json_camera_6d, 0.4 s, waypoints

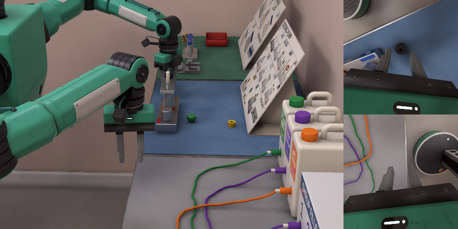R -93 96 1295, 1 91 41, -100 3 -4, 31. L -11 -109 2028, 0 92 40, 58 -32 75, 41. Base. Camera 760, 0 -92 -40
{"right": {"position": [-0.093, 0.096, 1.295], "rotation": [0.049, 0.408, -0.912, -0.999, 0.026, -0.042], "gripper": 0.031}, "left": {"position": [-0.011, -0.109, 2.028], "rotation": [-0.813, -0.229, 0.536, 0.583, -0.322, 0.746], "gripper": 0.041}, "base": [0.000, 0.000, 0.000]}

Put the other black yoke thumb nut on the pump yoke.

{"right": {"position": [-0.093, 0.095, 1.295], "rotation": [0.049, 0.409, -0.911, -0.999, 0.026, -0.042], "gripper": 0.031}, "left": {"position": [-0.010, -0.077, 2.042], "rotation": [-0.813, -0.229, 0.536, 0.583, -0.322, 0.746], "gripper": 0.041}, "base": [0.000, 0.000, 0.000]}
